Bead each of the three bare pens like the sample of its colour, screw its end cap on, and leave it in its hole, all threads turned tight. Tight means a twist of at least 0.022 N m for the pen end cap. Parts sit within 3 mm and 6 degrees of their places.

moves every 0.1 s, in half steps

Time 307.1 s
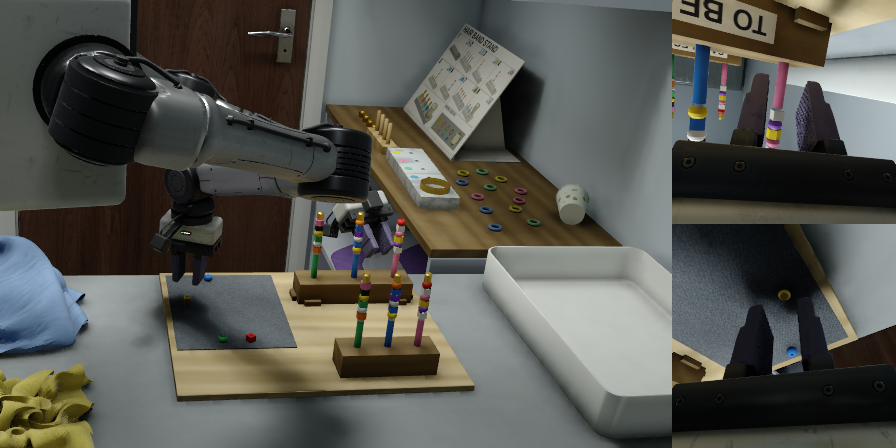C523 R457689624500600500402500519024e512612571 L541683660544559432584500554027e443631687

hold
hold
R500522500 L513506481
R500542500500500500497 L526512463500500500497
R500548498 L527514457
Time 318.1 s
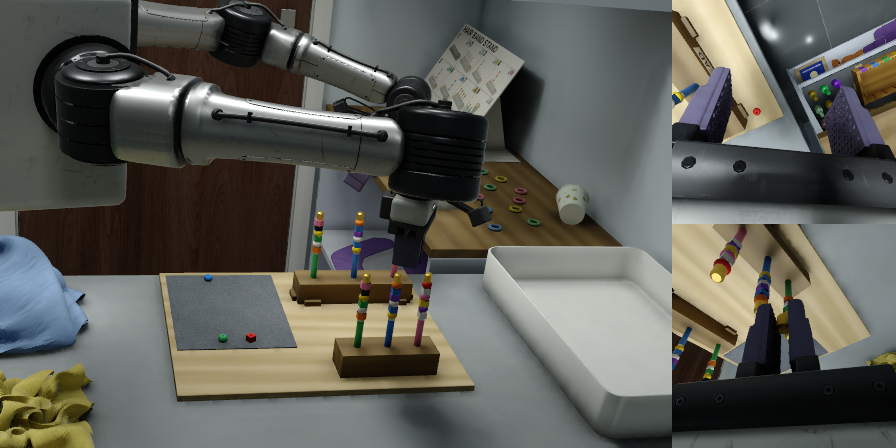C523 R543650580500600500472500404011e536580502 L529656680464592515537500593080e467594683

L492476498511484538500
L495486497507490522500
L497494497503494511500
hold
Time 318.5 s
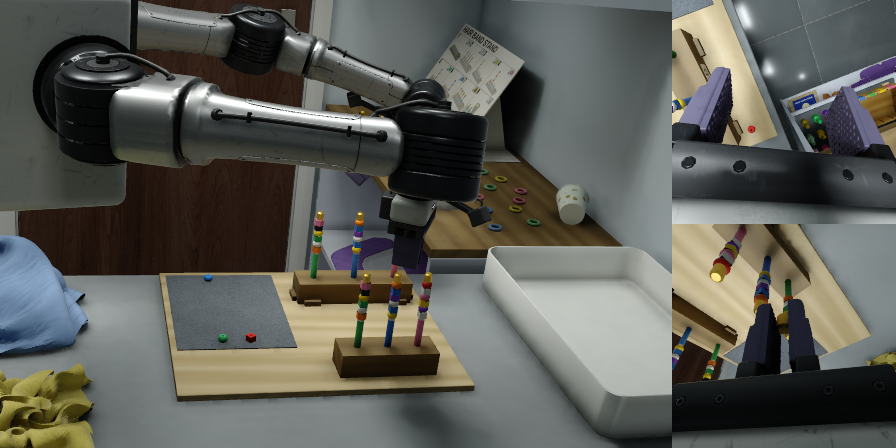C523 R543651580500600500472500404011e536580502 L527652679445582516528500596080e473594675

L500500500500500502500
hold
hold
L509518496498512491460
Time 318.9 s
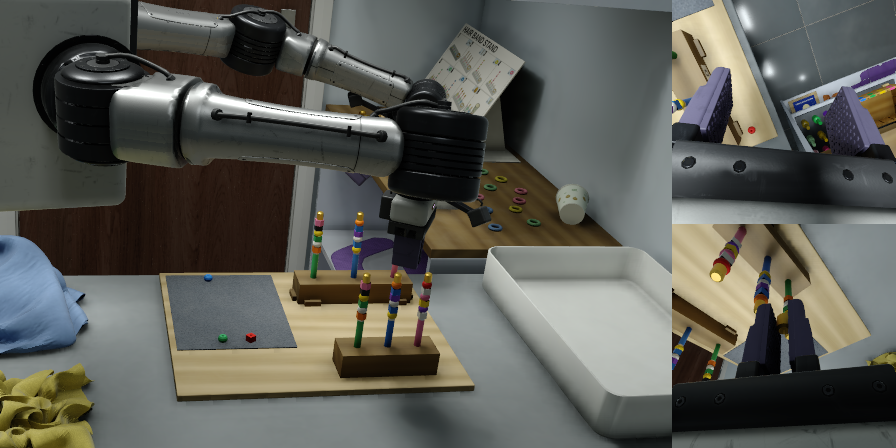C523 R543651580500600500472500404011e536580502 L528652679446582517529500596080e474594674

L521540491494524482460
L533566483486538474460e493516504
L545584478482550465460
L552592474477558461460
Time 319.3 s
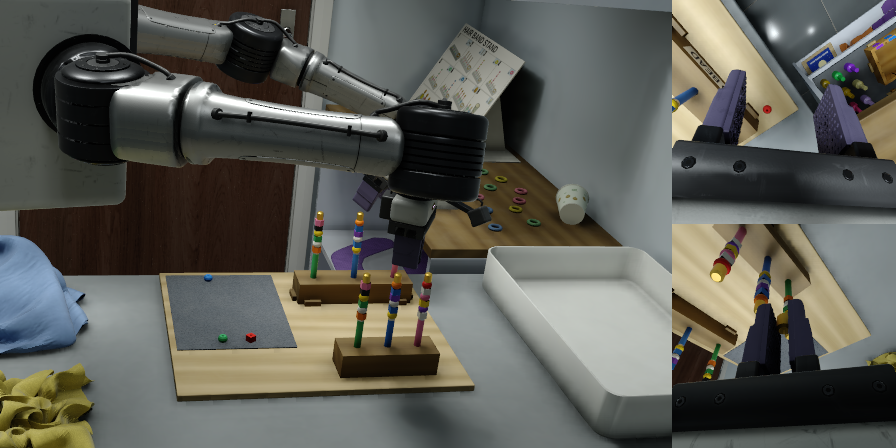C523 R543650580500600500472500404011e536580502 L535667676470593520557500582054e472598675

L550594471472558464500
L549592469469556468500
L545584470468552471500
L534560480476538480500
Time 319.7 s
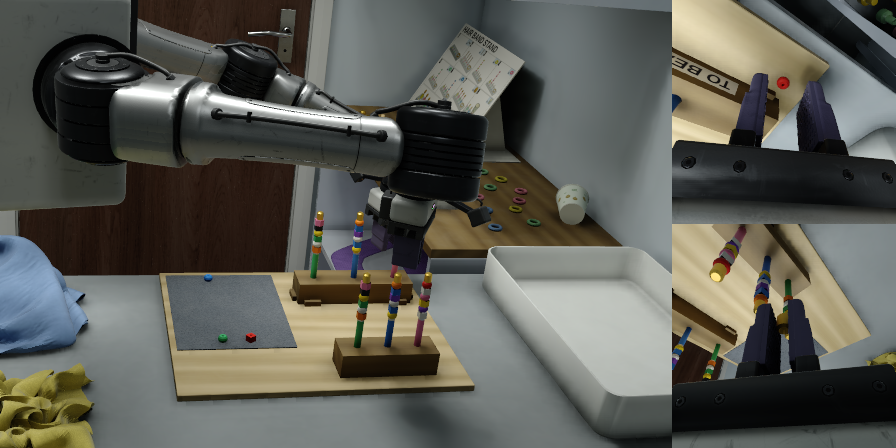C523 R543651580500600500472500404011e536580502 L545686669496600505584501554028e470610672

L519536488486522488500
L512518495493510494500
L505510497497504497500
hold
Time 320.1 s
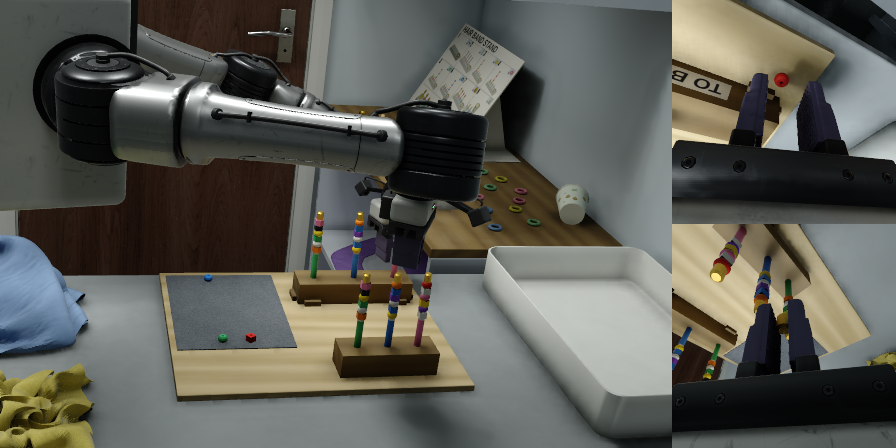C523 R543651580500600500472500404011e536580502 L547689668500600500588500548028e471614669

L500500500
hold
hold
L500522500
L500542500
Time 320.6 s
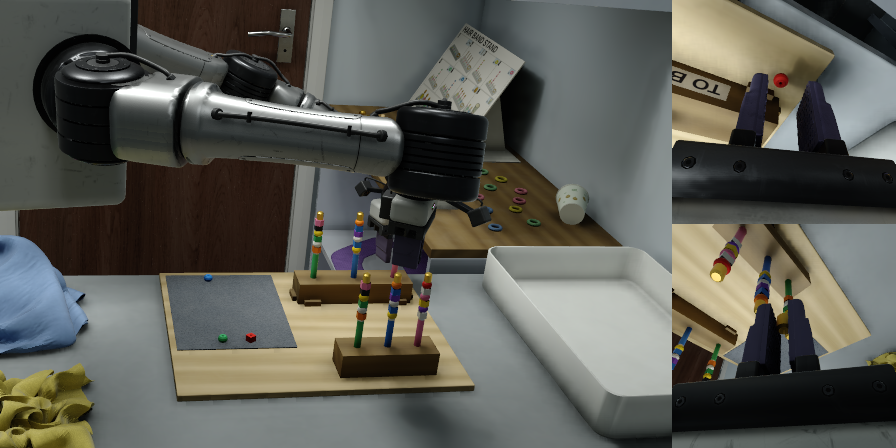C523 R543650580500600500472500404011e536580502 L547691668500600500588500548028e471615668

L501548496
L503540497
L502528500
L500518502
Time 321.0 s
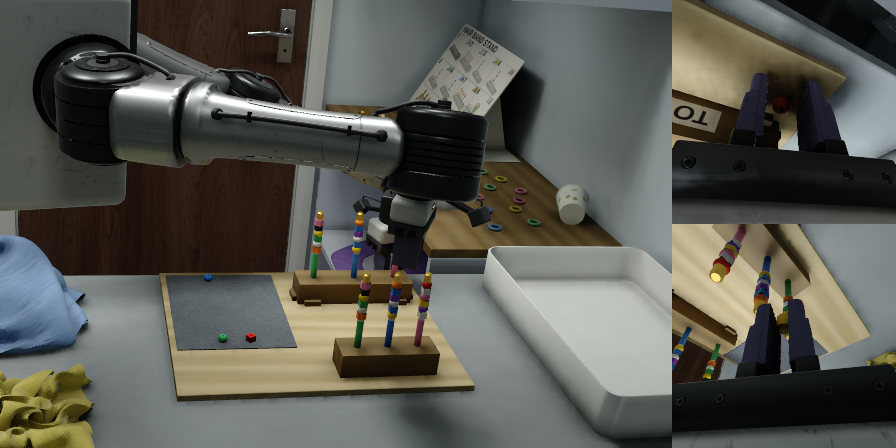C523 R543651580500600500472500404011e536580502 L547700668500600500588500548028e473620660

L500508502
hold
hold
L500500500500500500481
L500500500
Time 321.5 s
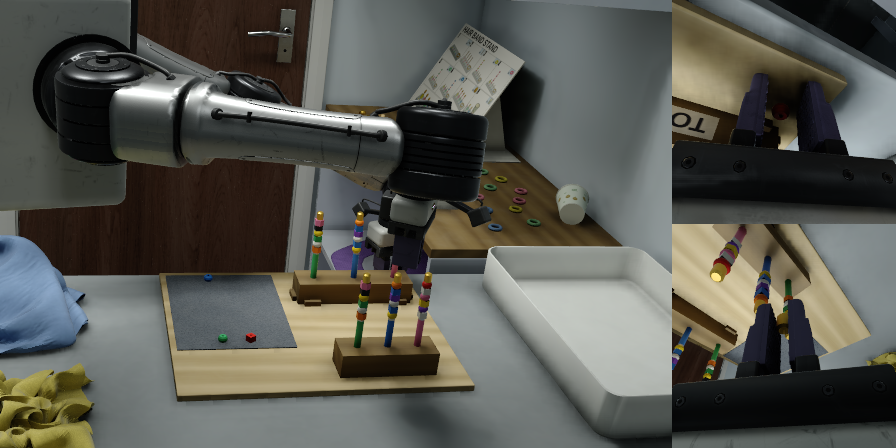C523 R543651580500600500472500404011e536580502 L547701668500600500588500548028e473621659

hold
hold
hold
hold
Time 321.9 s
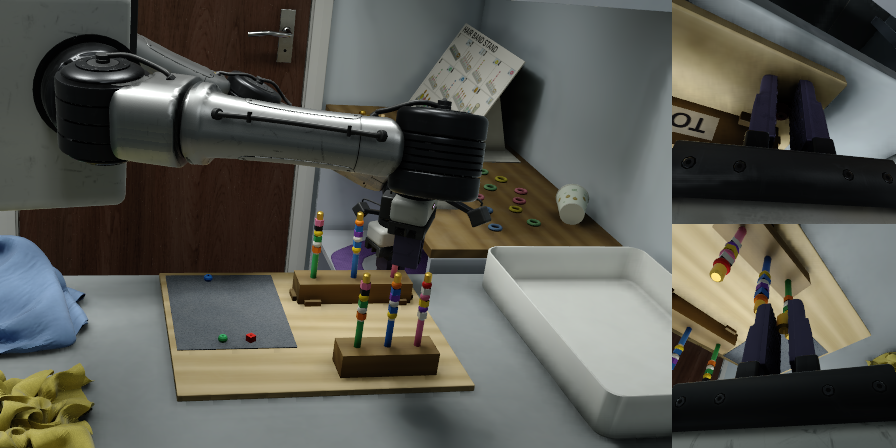C523 R543651580500600500472500404011e536580502 L547701668500600500588500548015e473621659

hold
hold
L500478500500498500504
L500452500500494500500e490468549
L501422504500482500500e487448563
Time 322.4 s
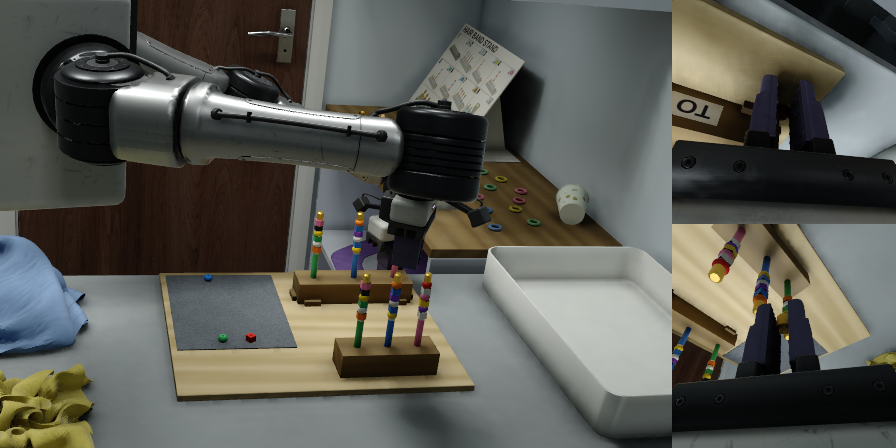C523 R543651579500600500472500404011e536580502 L547696668500600500587500550015e472617664

L500402502500470500500e486440565
L500392500500464502500e485438554
L499392498498462501500e489440545
L498392491498462501500
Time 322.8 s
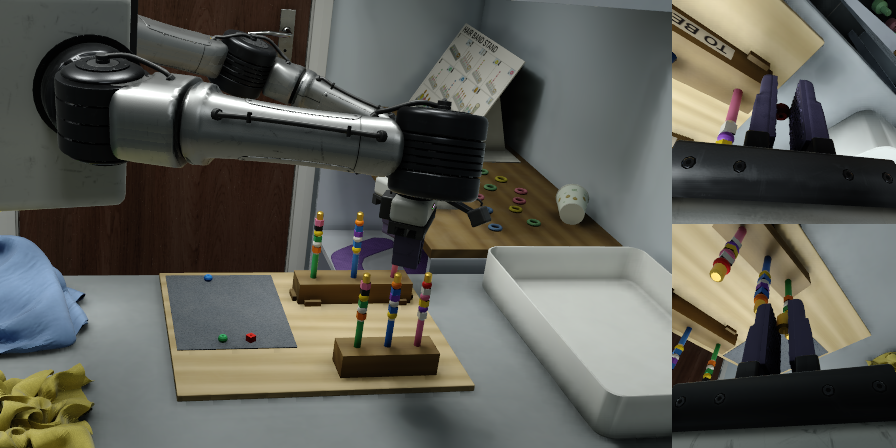C523 R543651580500600500472500404011e536580502 L547677668500600500575500567015e469604676

L497398481500462500500
L492424451500462500500
L487456427500466502500
L488482433500476502500
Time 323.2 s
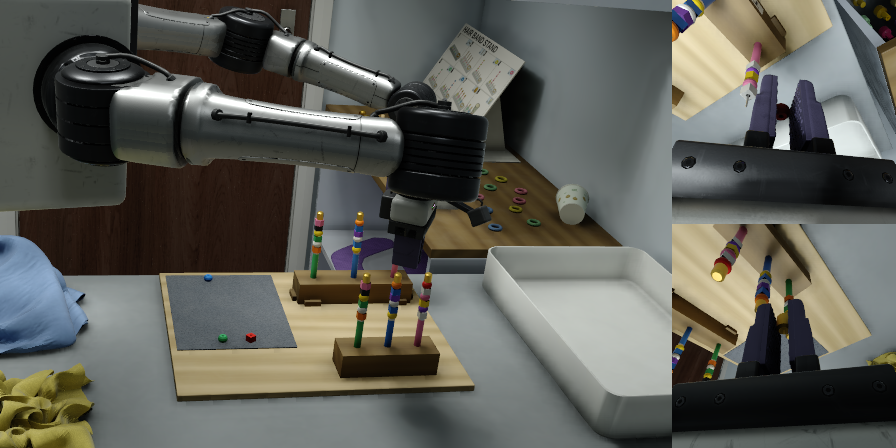C523 R543650580500600500472500404011e536580502 L546658659500600500551500586015e468596681

L493494455498486500500
L497500479498492500500e505492497
L499500489e505492497
Le502498499
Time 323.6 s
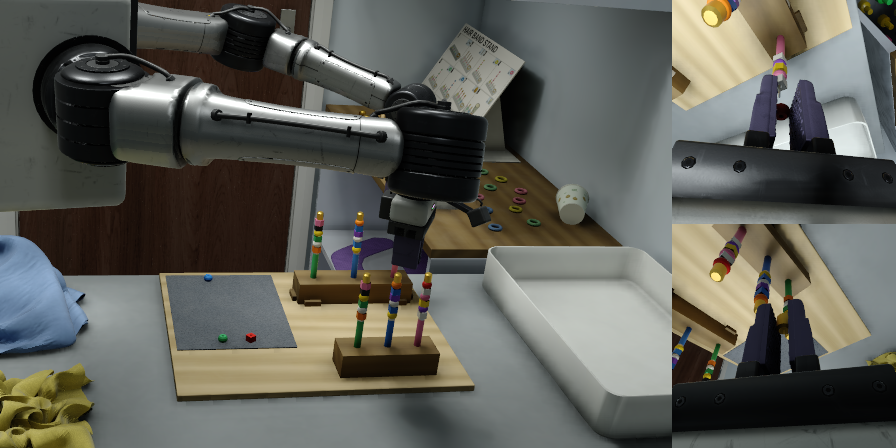C523 R543650580500600500472500404011e536580502 L544657652500600500545500589015e469595680

L500500498500500500500
hold
L500500500
L500502500
L502510500
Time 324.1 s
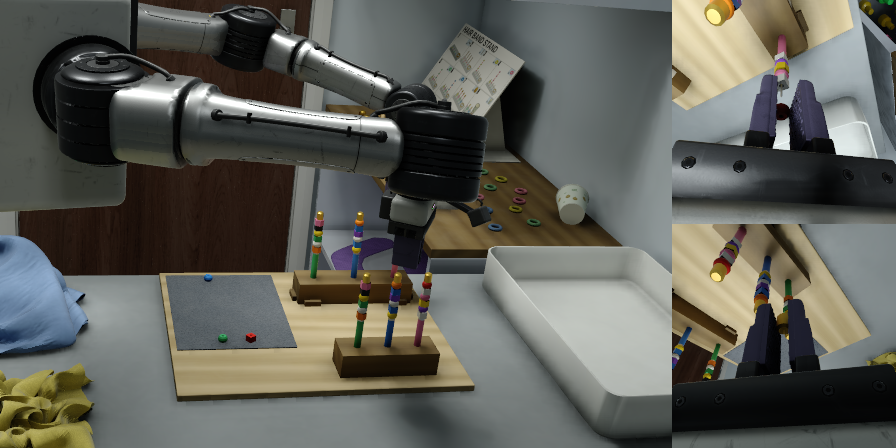C523 R543650580500600500472500404011e536580502 L544657652500600500545500589015e469595680

L502518500
L502520499
L500518500
L500522500
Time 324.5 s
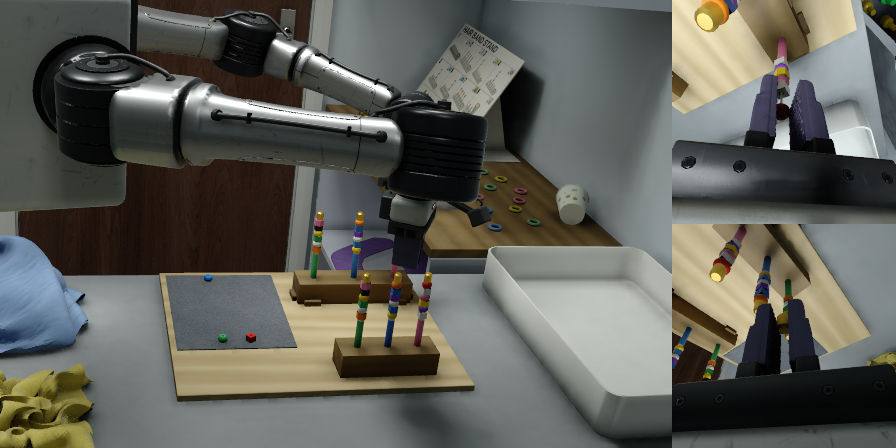C523 R543651580500600500472500404011e536580502 L545661652500600500545500589015e469598679

L500524502
L500516500
L500506500
hold
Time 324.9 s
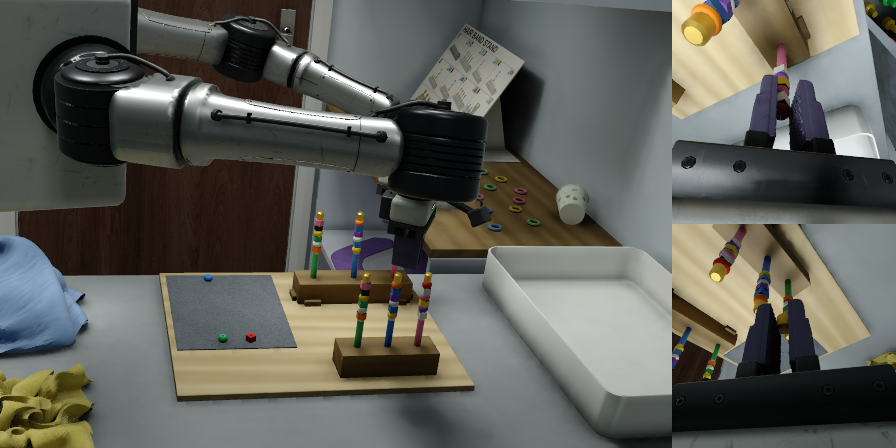C523 R543651580500600500472500404011e536580502 L545664652500600500545500589015e470599678

hold
L500500500500500500512
hold
hold
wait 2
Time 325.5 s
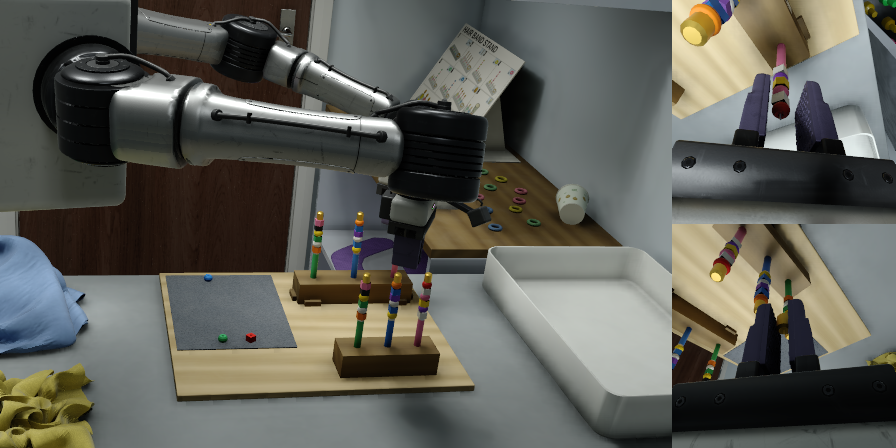C523 R543651580500600500472500404011e536580502 L545664652500600500545500589027e470600678

hold
R501492504 L500490500
R501478513500498500500 L500474502
R502474533500488500500 L497464514494506490500
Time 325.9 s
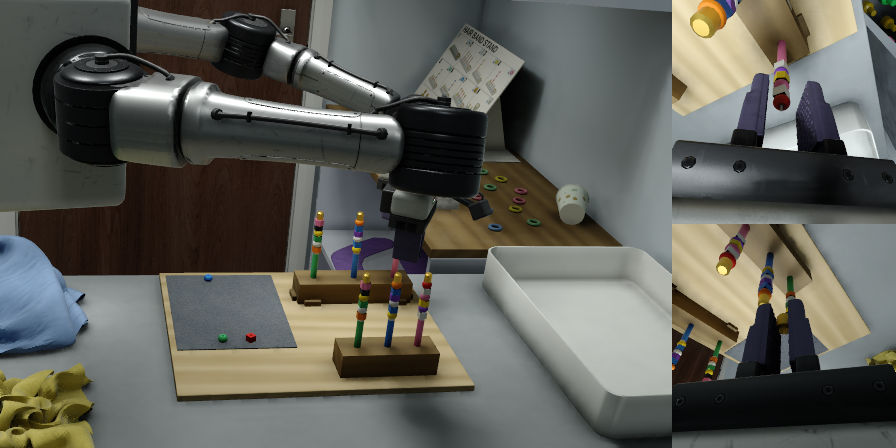C523 R543648581500600500473500404011e536579503 L545661652501600499545500589027e469598679

R503488563500474500500e504492559 L488466532484518473500
R502502583500466500500e503498579 L484488541477526461500
R503510589500464500500 L485520535473528458500
R504514583500464500500 L492552515467530457500
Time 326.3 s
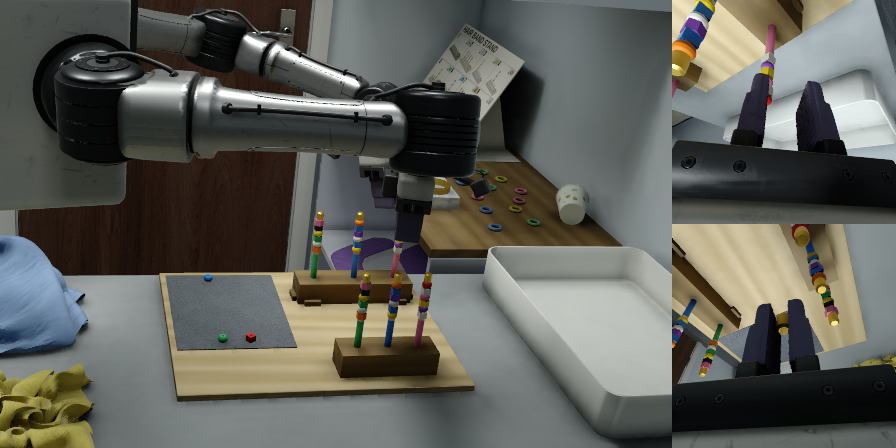C523 R544648599499600500498500400011e537579518 L542661659526594480561500579027e456601692

R505514580500464498500 L497574503460534453500
R505514581500464498500 L500582502454536454500
R504514583500464500500 L499580504453534455500e455618472
R506514582502464500500 L500570502458528463500e471618450
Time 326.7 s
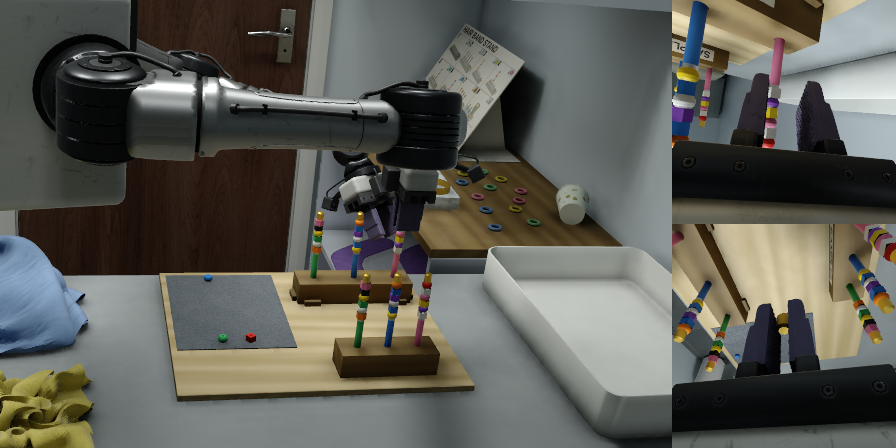C523 R545651614500600499521499402011e535584536 L542675660542574447578501563027e444622692

R506514582502464499500 L496554499469520474500e488588450
R506514584500464498500 L496534499481512485500
R505514588500462498500 L500514502
R507514588500462498500
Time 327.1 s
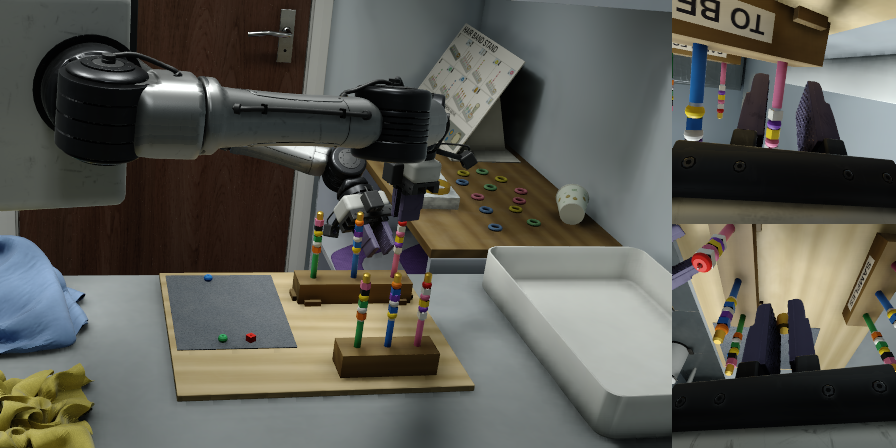C523 R546654635500600500550500413011e528589555 L542683660544559432584500554027e443634685

R506514586500464498500
R504512575500468500500
R503510554500480500500
R504506534500492498500
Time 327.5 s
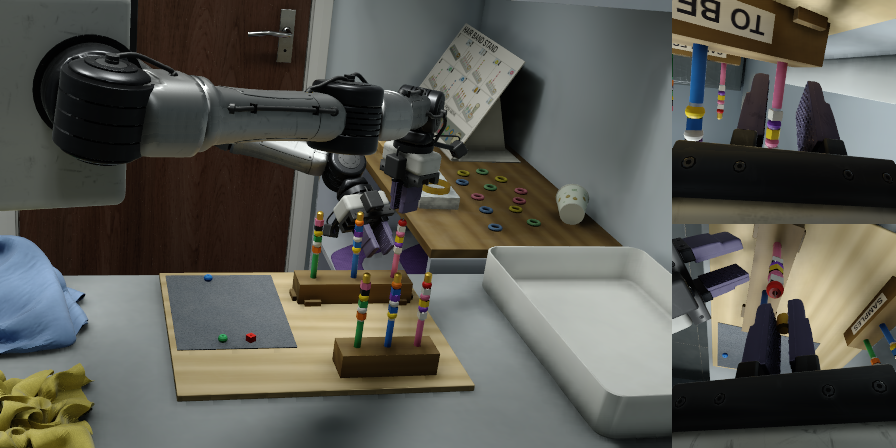C523 R547656648499600499565500424011e513595575 L541683660544559432584500555027e443634685

R504504517 L500500498
R502500509
hold
R500500502
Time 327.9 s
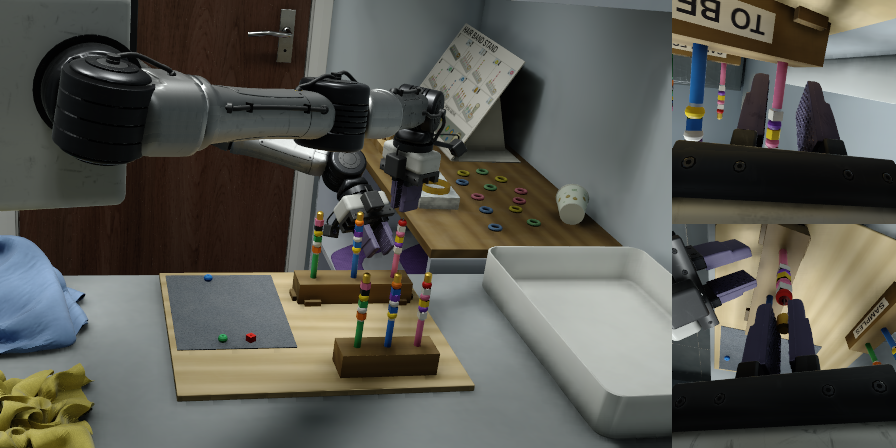C523 R547657650500600500566500425011e509596580 L541683660544559432584500555027e443634685

hold
hold
R502510500 L513506481
R502518500 L524512463
R502520499 L525514457
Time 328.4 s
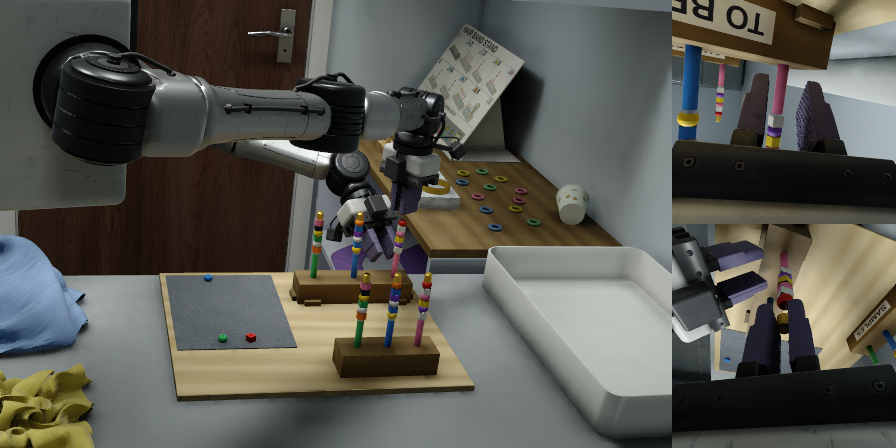C523 R548659651500600500566500425011e507597581 L544684656544559432584500555027e445635682

R502516499 L520510468
R500512502 L513506483
R500508502 L507504489
L503502495
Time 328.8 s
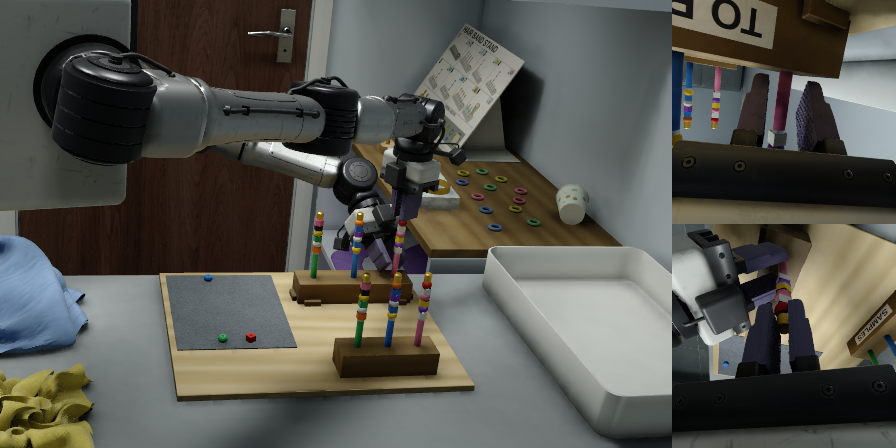C523 R548661651500600500566500425011e505599583 L547686651544559432584500555027e448636679

hold
hold
L500500500500500500474
hold
hold
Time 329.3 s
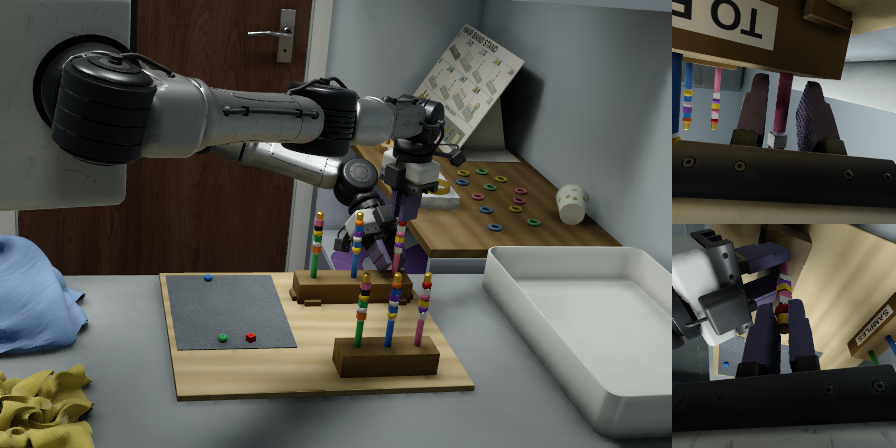C523 R548661651500600500566500425011e505599583 L547686651544559432584500555027e449636678

hold
hold
hold
hold
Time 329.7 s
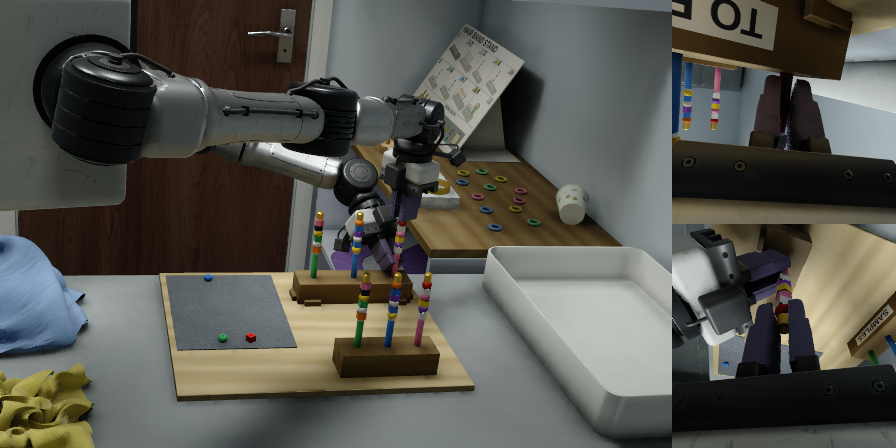C523 R548661651500600500566500425011e505599583 L547686651544559432584501555010e449636678

hold
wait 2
R500502500500548500500
R500502500500596500500
R500502500500616500500
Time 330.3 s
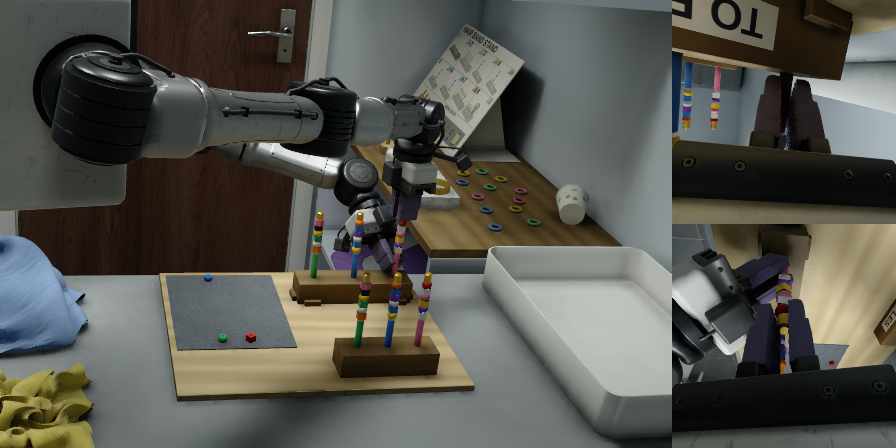C523 R548661651500600500546500411011e504599583 L547686651544559432584501555010e449636678

R498502500500618500500
R498502500500618498500
R500502500502618499500e507494498
R500502502502618500500e500494502
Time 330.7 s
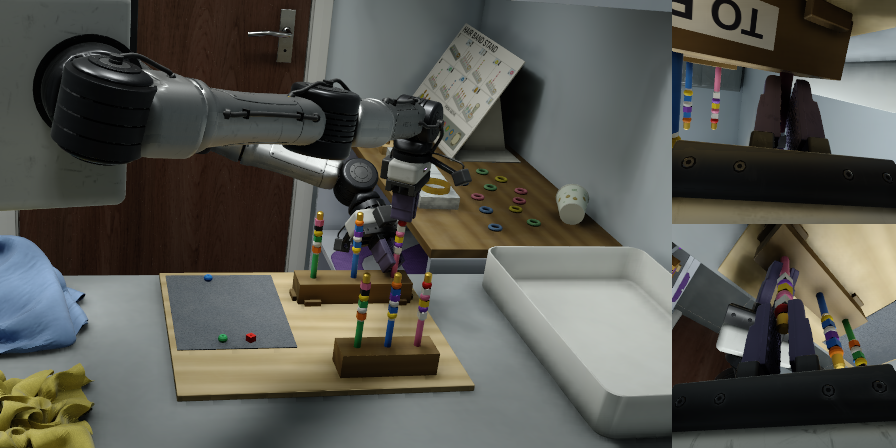C523 R548661650500600500453500412011e505599583 L547686651544559432584501555010e449635678

R500502502502618500500
R500502502500618500500
R500502500500618500500
R500502500502618500500
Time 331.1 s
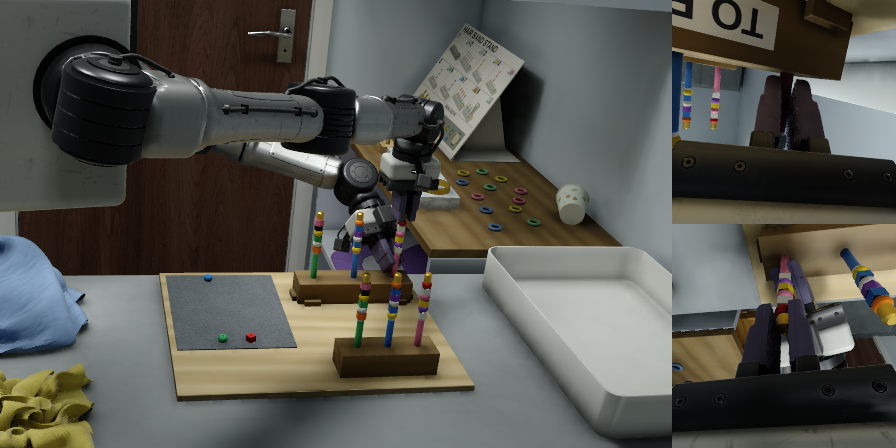C523 R548662651500600500402500479011e504599584 L547686651544559432584501555010e449636678

R500502500502618499500
R502502499500618500500
R500502500500618500500
R500502500500618500500e498494501
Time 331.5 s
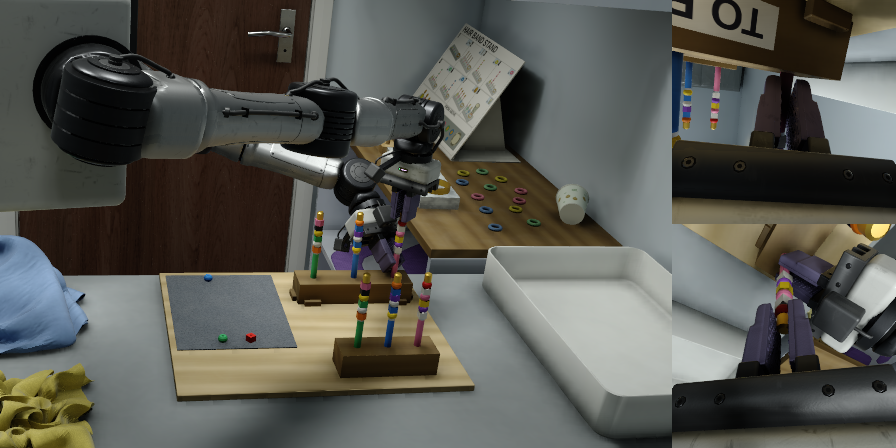C523 R548662651500600500422500562011e505599583 L547686651544559432584501555010e449636678

R500502498500618500500
R500502500500618500500
R500502500500618498500
R500502500500616498500
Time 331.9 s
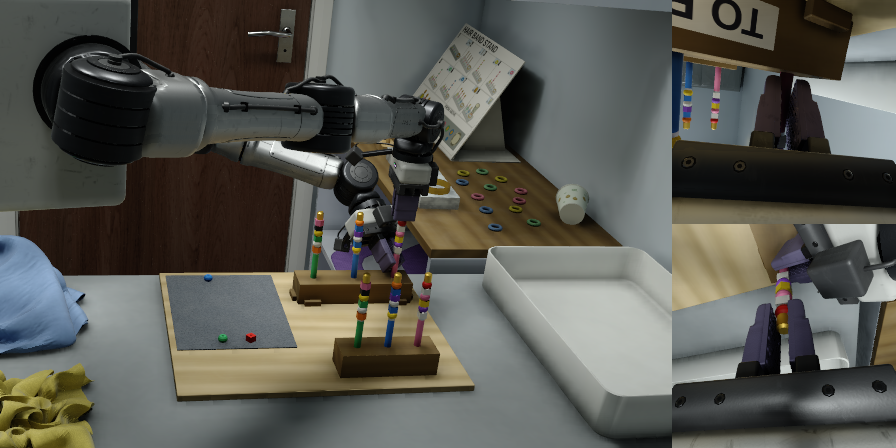C523 R548662651500600499497501600011e504599583 L547686651544559432584501555009e449636678

R500502498502618499500
R500502500502618500500
R500502500502618500500
R498502501500616500500
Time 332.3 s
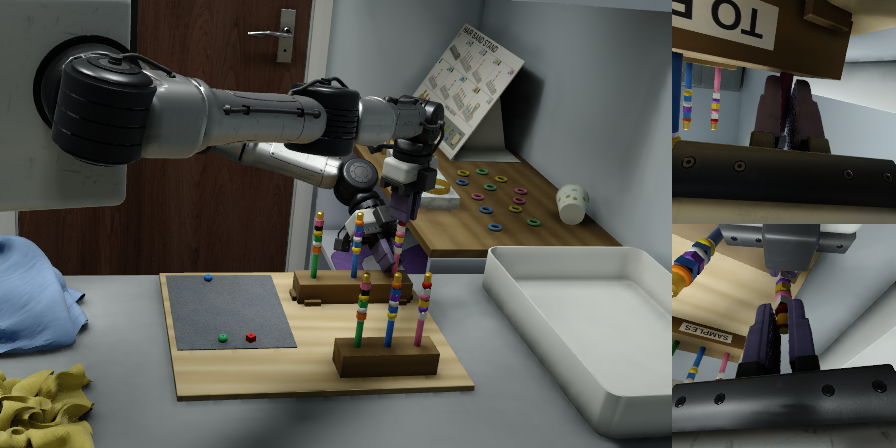C523 R548662650500600500567500574011e506599582 L547686651544559432584500555010e449636678

R500502500500608500510e498494500
R500502500500570500508
hold
R498502500500504500500
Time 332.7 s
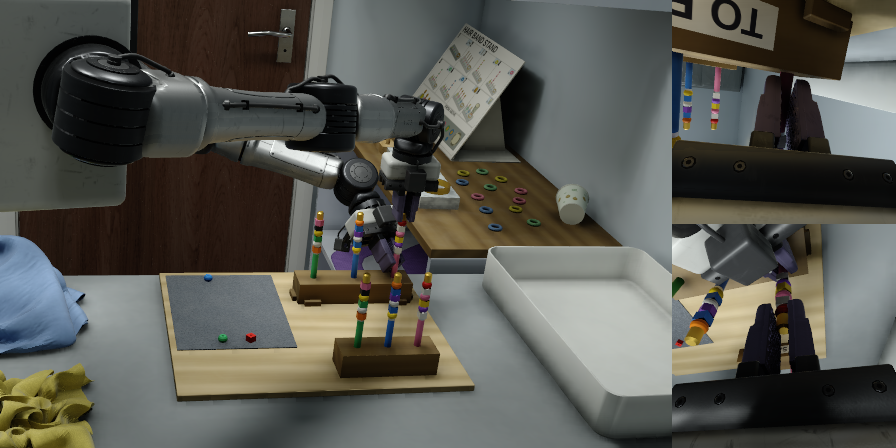C523 R548662650500600500598500520011e505598583 L547686651544559432584500555010e449636679

hold
R500500500
R502498500500492500500
R500500500500450500500
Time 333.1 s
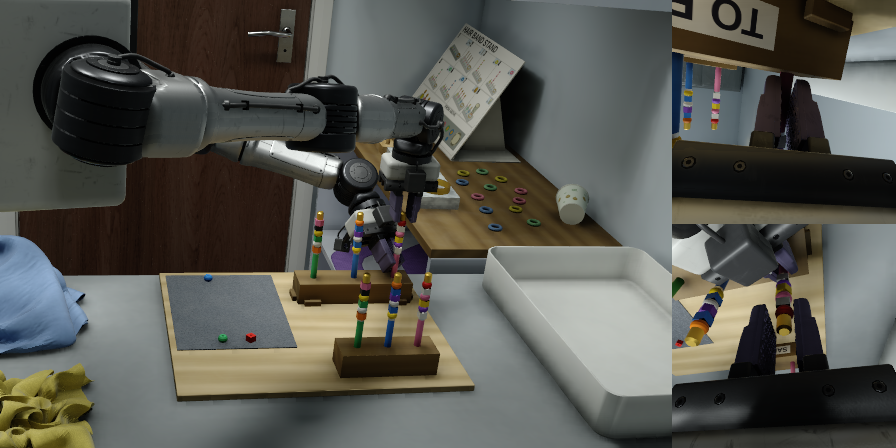C523 R548662650500600500598500521019e505598583 L547686651544559432584500555010e448636679

R500500500500408500500
R500500500500386500500
R500500500500382500500
R500500500500382500500
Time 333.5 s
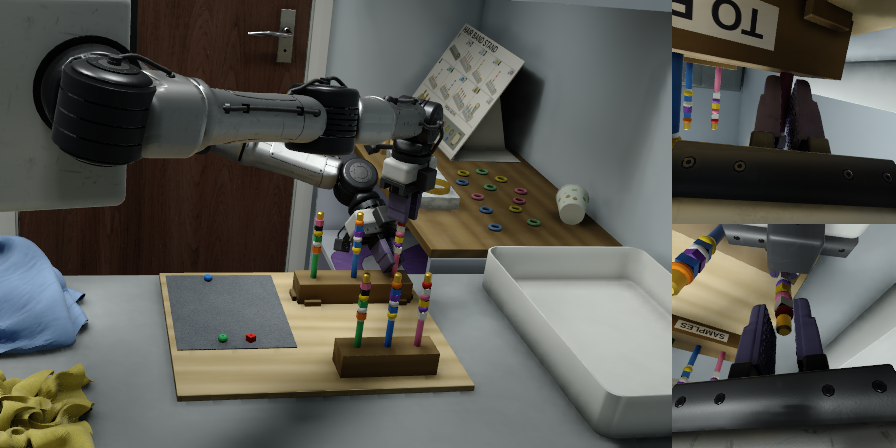C523 R547662650500600500555500583019e506599582 L547686651544559432584500555010e448636679

R500500500500384500500
R500500500500382500500
R500500500500382500500e500494500
R500500500500382500500
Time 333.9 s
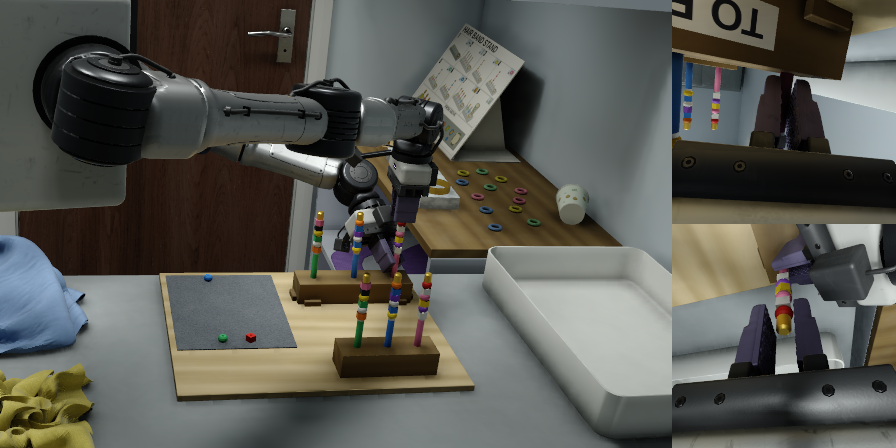C523 R547662650500600500472500596019e506599582 L547686651544559432584500555010e449636679

R500498502500384500500
R500500500500382500500
R500500500500382500500
R500500498498382500500
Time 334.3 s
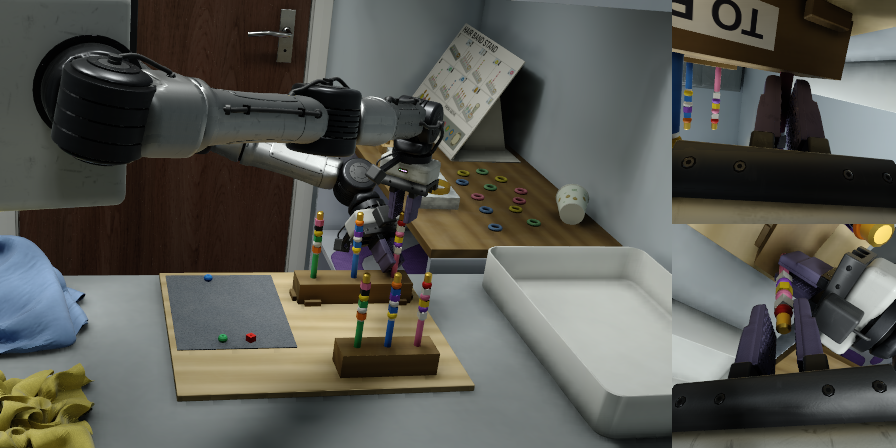C523 R548662650500600500409500540019e506599582 L547686651544559432584500555010e449636678

R498500501498382500500
R500500500500382500500
R500500500500384500500
R502500499500384500500e500494498
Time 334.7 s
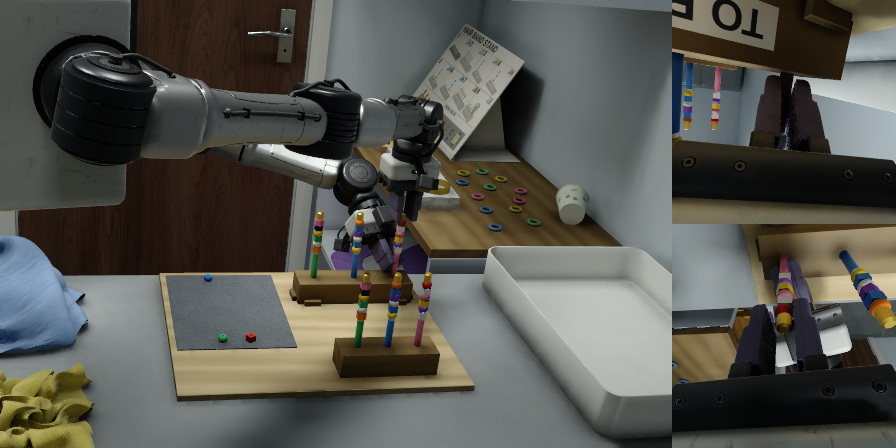C523 R548662650500600500410500456019e506599582 L547686651544559432584500555010e449636678

R500500502500382500500
R500500500500382500500
R500500500500382500500
R500500498500382500500
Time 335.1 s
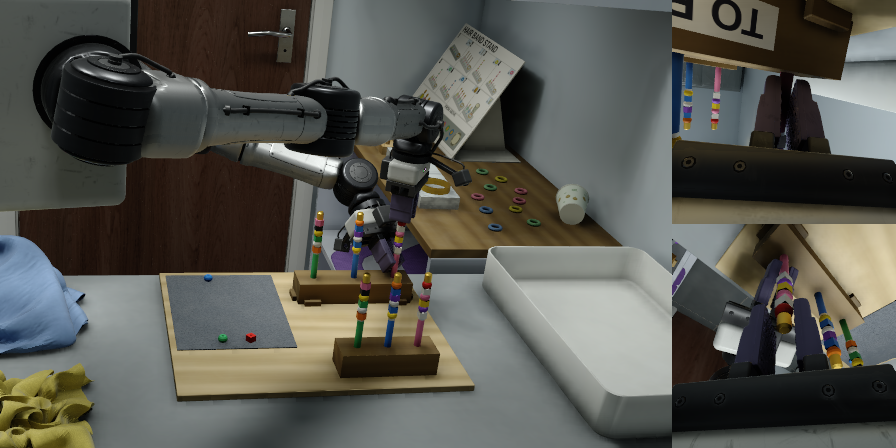C523 R547662650500600500466500406019e506599582 L547686651544559432584500555010e449636678

R500500500500382500500
R500500500500382500500
R500500502500390500488
R500500500500432500500
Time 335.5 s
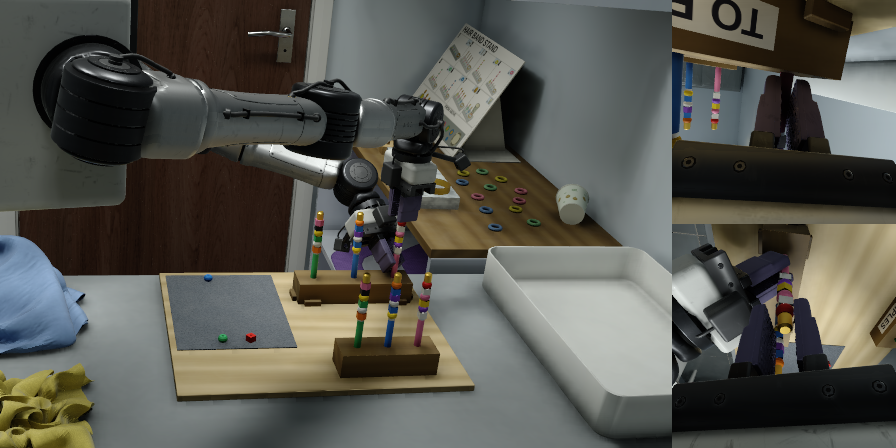C523 R547662650500600500557500418019e505599582 L547686651544559432584500555010e449636678

hold
R500500500500496498500
hold
R500500500
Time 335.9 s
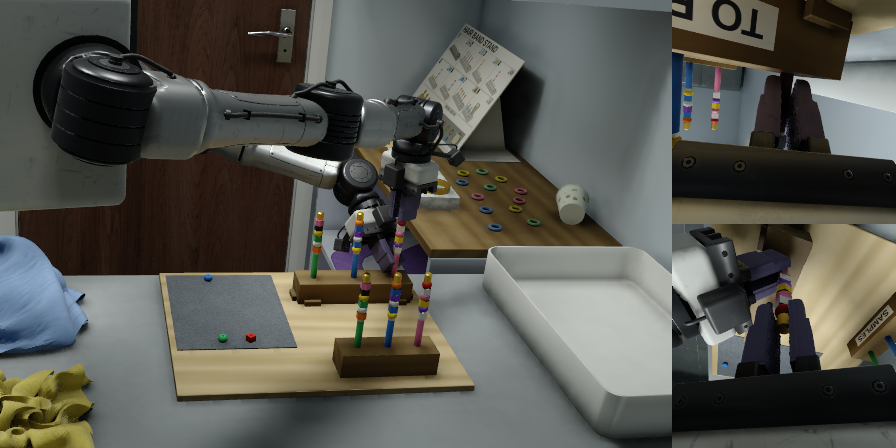C523 R547662650500600500566500425011e506599581 L547686651544559432584500555010e448636678

hold
hold
R500500500500548500504e497494505
R500500500500598500500
R500500500500616500500
